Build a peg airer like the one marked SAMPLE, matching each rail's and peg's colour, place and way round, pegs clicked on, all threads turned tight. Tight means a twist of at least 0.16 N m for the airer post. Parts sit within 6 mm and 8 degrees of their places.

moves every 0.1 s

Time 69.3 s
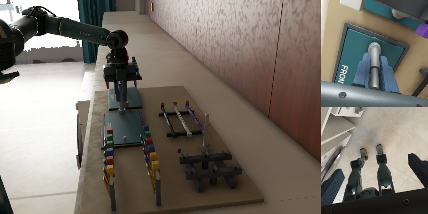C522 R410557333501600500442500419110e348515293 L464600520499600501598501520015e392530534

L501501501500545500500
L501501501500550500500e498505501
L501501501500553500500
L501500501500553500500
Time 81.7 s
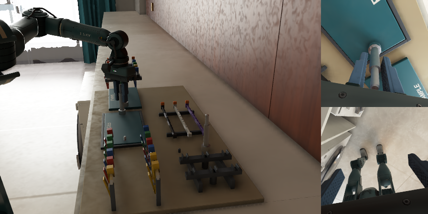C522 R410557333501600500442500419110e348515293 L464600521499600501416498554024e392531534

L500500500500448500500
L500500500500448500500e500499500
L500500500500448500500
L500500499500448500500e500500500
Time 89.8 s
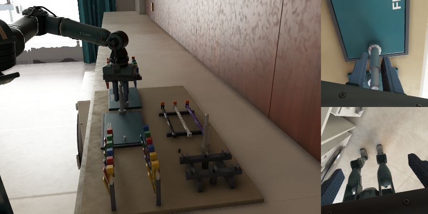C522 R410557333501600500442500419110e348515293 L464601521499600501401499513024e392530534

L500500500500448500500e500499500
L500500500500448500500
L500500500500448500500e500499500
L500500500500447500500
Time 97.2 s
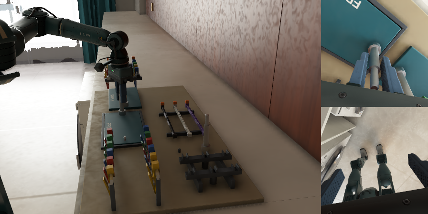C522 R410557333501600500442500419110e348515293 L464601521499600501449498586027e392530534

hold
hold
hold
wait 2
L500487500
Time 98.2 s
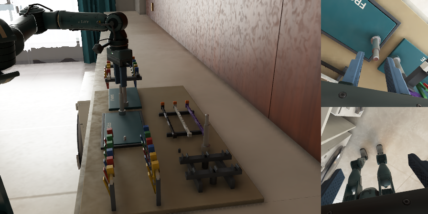C522 R410557333501600500442500419110e348514293 L465583520499600502447498585036e391528534

L520473481499483501500
L530486472499472501500
L537495465500464500500e545503495
L540498463500460500500
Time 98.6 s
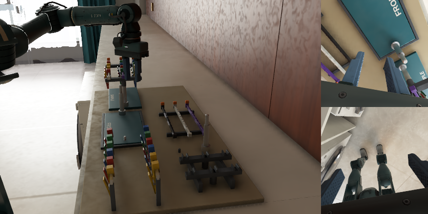C522 R410557333500600500442500419110e348515293 L479578507499600501416499554036e406527533

L540498463499459500500
L540499463499459500500
L540499462500459500500
L540499463500459500500
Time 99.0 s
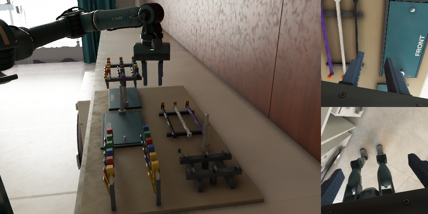C522 R410557333501600500442500419110e348515293 L496577491499600500400499496036e428532526

L540499463500459500500
L540499463500459500500
L540498463501460500500
L539498463501460500500e540513459
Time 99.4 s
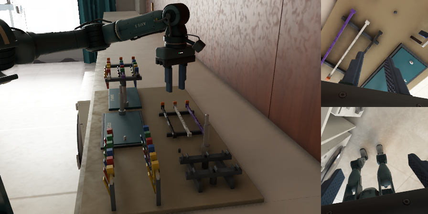C522 R410557333501600500442500419110e348515293 L514577475499600501420500440036e448540511

L539499463501460500500
L539499465501460499500
L536503467501464499500
L528512475500476499500
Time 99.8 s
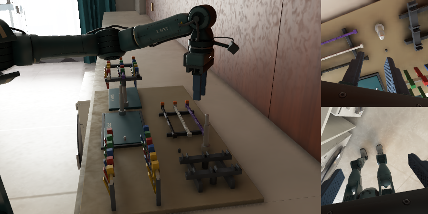C522 R410557333501600500442500419110e348515293 L529578460499600501463501407036e463543490

L519520484500488499500
L510520494
L503515498500499500500
L500508500
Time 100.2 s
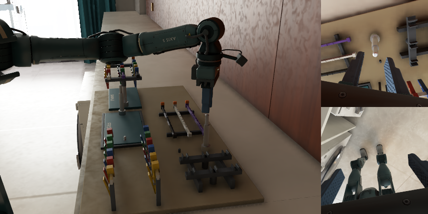C522 R410557333501600500442500419110e348515293 L533585457499600501470501405036e465545484

L500503500
hold
hold
hold
L501508500
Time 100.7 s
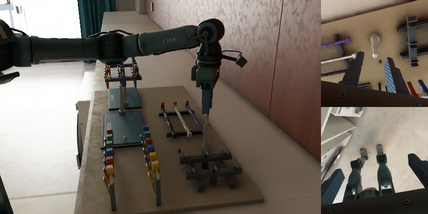C522 R410557333500600500442500419110e348515293 L533586457499600501470501405036e465545484

L501517499
L501526499501500500500
L501530499
L500529500
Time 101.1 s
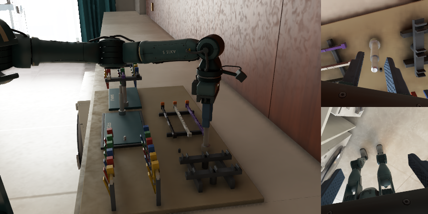C522 R410557333500600500442500419110e348515293 L533597456499600502469502405036e465548484

L500523501
L500516501
L500510500
L500505500
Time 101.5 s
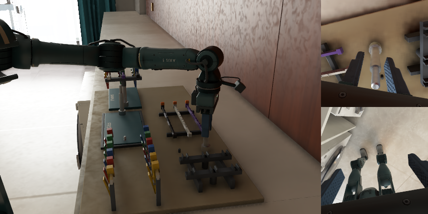C522 R410557333501600500442500419110e348515293 L533604457499600502469502405036e464551484

hold
hold
L500500500500500500464
hold
hold
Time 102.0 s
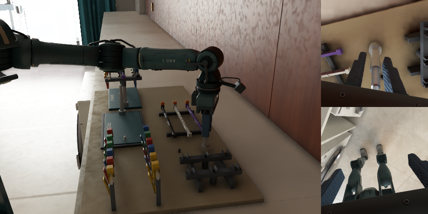C522 R410557333501600500442500419110e348515293 L533604457499600502469502405024e464551484

hold
hold
hold
hold
hold
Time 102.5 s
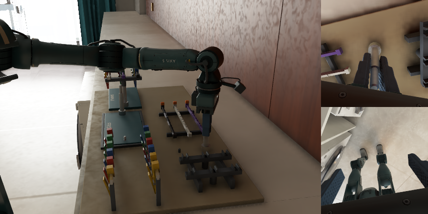C522 R410557333500600500442500419110e348515293 L533604457499600502469502405015e464551484

L499488500
L495476501500498500500
L484469503500487500500
L471469506499475500500
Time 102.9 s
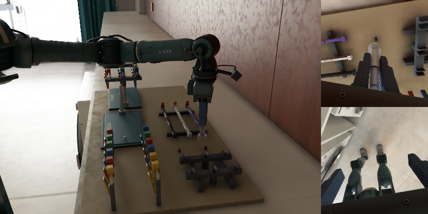C522 R410557333500600500442500419110e348515293 L530596457500600502477502403015e463549488

L461473508499465500500
L456479509500459501500
L454483509500456501500
L454483509499455501500
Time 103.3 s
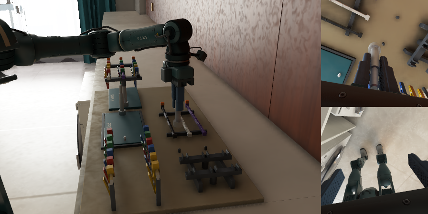C522 R410557333500600500442500419110e348515293 L512586461501600502534501406015e454545505

L453484509499455501500
L453485509500455501500
L453489509500455501500
L454493509500455501500
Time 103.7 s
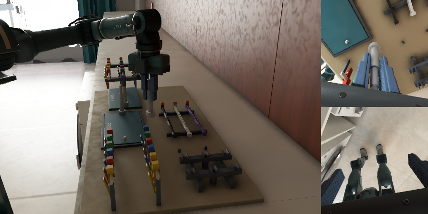C522 R410557333500600500442500419110e348515293 L490579465501600502589500455015e441537518

L454497509500455501500
L456502508500458501500e467483519
L466512506499470501500
L478520504499483501500
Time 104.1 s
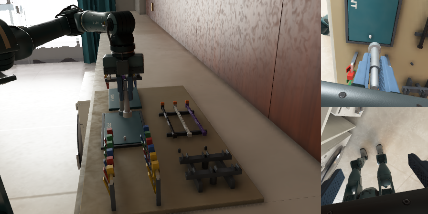C522 R410557333500600500442500419110e348515293 L474582468500600501600500505015e427530526

L489520502500492501500
L496515501
L499508500
hold
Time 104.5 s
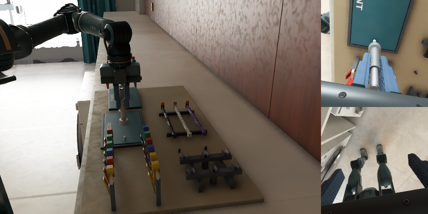C522 R410557333500600500442500419110e348515293 L472587469500600502600500509015e425528527

hold
L500510499
L501520499
L501522499
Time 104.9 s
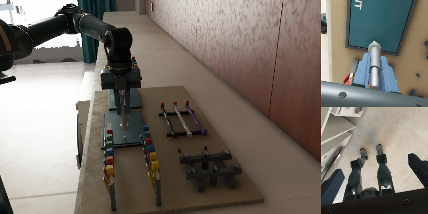C522 R410557333501600500442500419110e348515293 L472593469499600502600500509015e426528526

L500519500
L500515500
L500511500
L500509500
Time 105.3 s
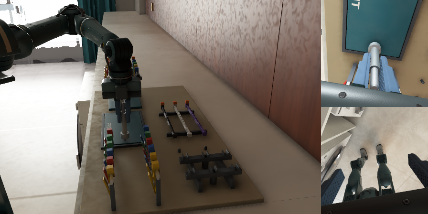C522 R410557333501600500442500419110e348515293 L472599468499600501600500509015e427528526

L500507500
L501504500
hold
hold
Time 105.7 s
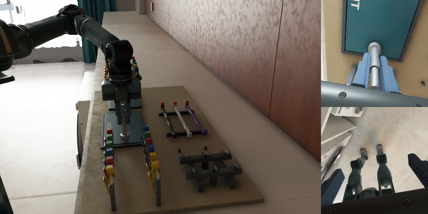C522 R410557333501600500442500419110e348515293 L471600469499600502600500509015e427528526

L501503499500513500500
L501503499500527500500
L501503499500540500500
L501503499500548500500
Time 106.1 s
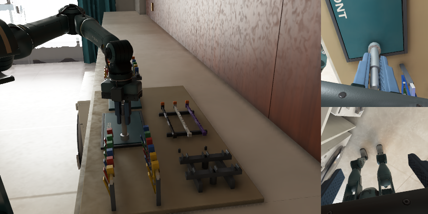C522 R410557333501600500442500419110e348515293 L471600469499600502597501474015e427528526

L501503499500552500500e500504501
L501502499500553500500
L501502499500554500500
L501502499500553500500
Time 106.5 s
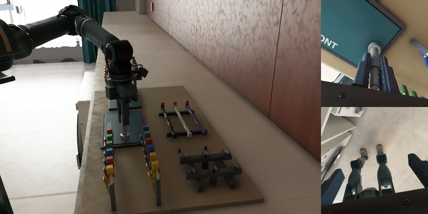C522 R410557333501600500442500419110e348515293 L471600469500600501543501410015e427529526

L501502499500553500500
L501502499500553500500
L501502499500553500500
L501502500500553500500
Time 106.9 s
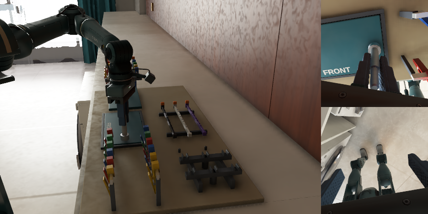C522 R410557333501600500442500419110e348515293 L471600469500600501467501406015e427528526

L501502500500553500500e500502500
L501502500500553500500
L501502500500553500500
L501502500500553500500
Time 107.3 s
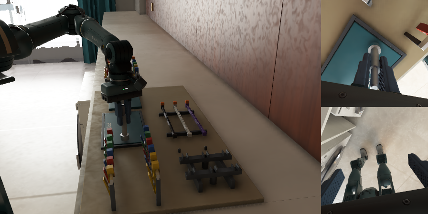C522 R410557333501600500442500419110e348515293 L471600469500600501415500448015e427528526

L501502500500553500500
L501502500500553500500e501503500
L501502500500553500500
L501502500500553500500
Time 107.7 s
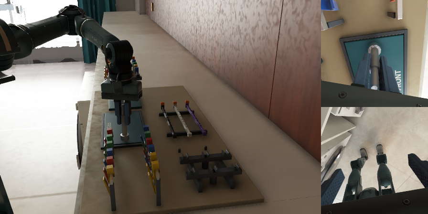C522 R410557333501600500442500419110e348514293 L471600469499600501405499532015e427529526

L501502500500553500500
L501502500500553500500
L501502500500553500500
L501502500500553500500
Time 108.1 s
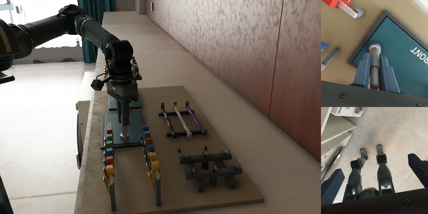C522 R410557333501600500442500419110e348514293 L471600469499600501455499589015e427528526

L501502500500552500500e501505500
L501502500500553500500
L501502500500554500500
L501502499500551500500
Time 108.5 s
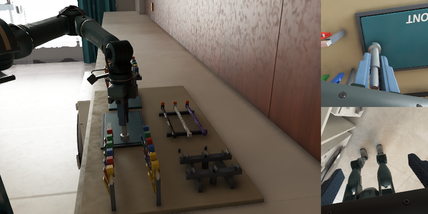C522 R410557333501600500442500419110e348514293 L471600469499600501530499595015e427529526

L501502499500542500500
L501502499500531500500
L501502499500517500500
hold
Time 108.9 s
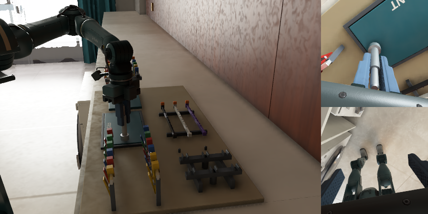C522 R410557333501600500442500419110e348514293 L471600469499600501563499578015e427529526

hold
L501500500
hold
hold
hold
L500500500
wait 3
L500500500500500500510
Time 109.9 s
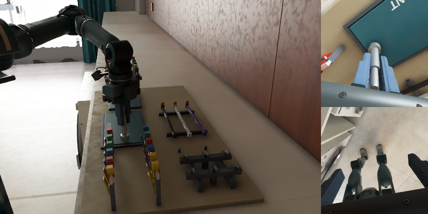C522 R410557333501600500442500419110e348514293 L471600469499600501563499578015e427529526

L501501500500500500509
L501502500
hold
hold
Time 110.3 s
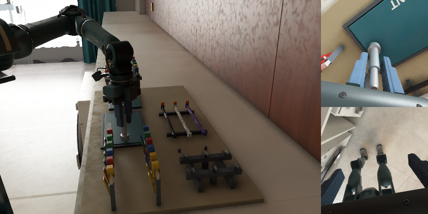C522 R410557333500600500442500419110e348514293 L472600469499600501563499578024e427529526

L500500499500493500500
L500500499500480500500
L500500500500466500500
L500500500500455500500
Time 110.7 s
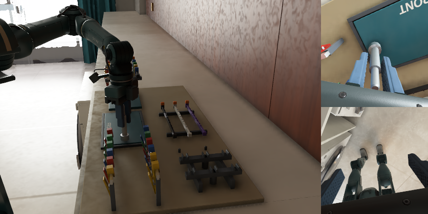C522 R410557333500600500442500419110e348514293 L472600468499600501539499592024e427529526

L500500500500450500500
L500500500500448500500
L500500500500448500500
L500500500500448500500e499502501
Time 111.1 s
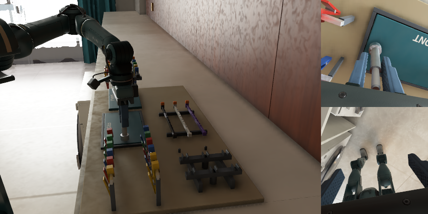C522 R410557333500600500442500419110e348514293 L472600468499600501465499594024e427528526

L500500501500448500500
L500500500500448500500
L500500500500448500500
L500500500500448500500
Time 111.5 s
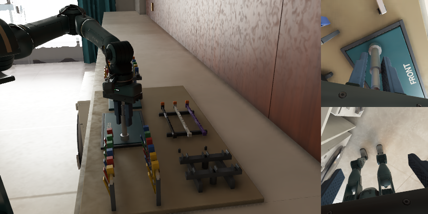C522 R410557333501600500442500419110e348514293 L472600468499600501409499542024e427528526

L500500500500448500500e500501500
L500500500500448500500
L500500500500448500500
L500500500500448500500
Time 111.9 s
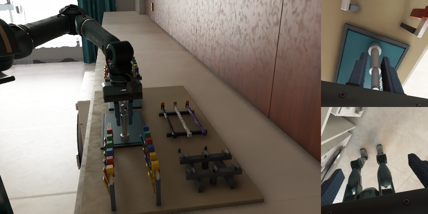C522 R410557333501600500442500419110e348514293 L472600469499600501406500467024e427528526

L500500500500448500500e500501500
L500500500500448500500
L500500500500448500500
L500500500500448500500
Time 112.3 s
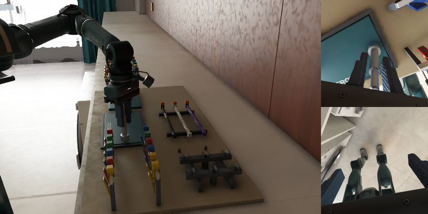C522 R410557333501600500442500419110e348514293 L472600469499600501456501410024e427528526

L499500500500447500500e500503500
L499500500500447500500
L500500500500448500500
L501501500501449500500
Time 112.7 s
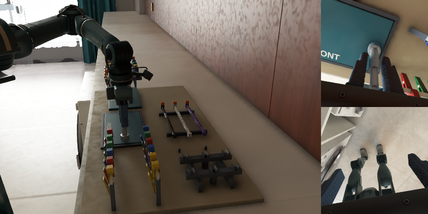C522 R410557333501600500442500419110e348514293 L471600469500600501532501405024e427528526

L501500500500448500500
L500500500500448500500
L500500500500455500500
L500500500500466500500
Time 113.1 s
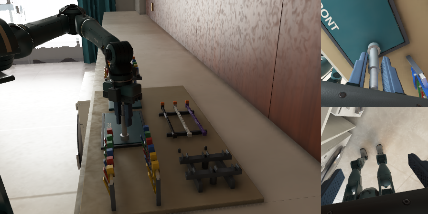C522 R410557333500600500442500419110e348514293 L472600469500600501587501451024e427528526

L500500500500478500500
hold
hold
L500500500500500500476
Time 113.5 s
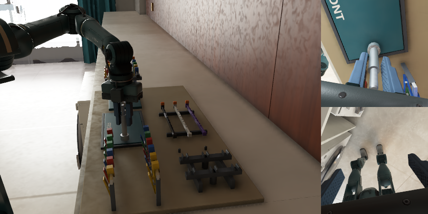C522 R410557333500600500442500419110e348514293 L472600469500600501595501469024e427528526

hold
hold
hold
hold
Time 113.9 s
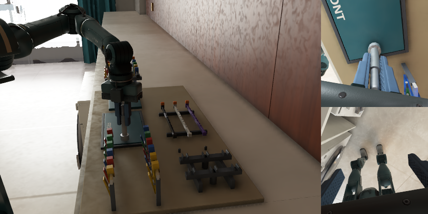C522 R410557333501600500442500419110e348514293 L471600469499600501595501469015e427528526

L501501500500509500500
L501501500500521500500e500505501
L501501500500534500500
L501501500500545500500
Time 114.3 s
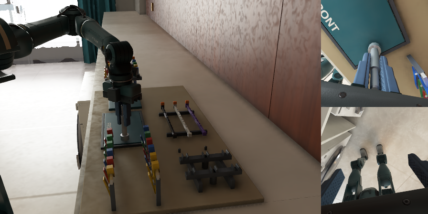C522 R410557333501600500442500419110e348514293 L471600469499600501577501436015e427529526

L501500500500551500500
L501500500500552500500
L501500500500552500500
L501500500500552500500
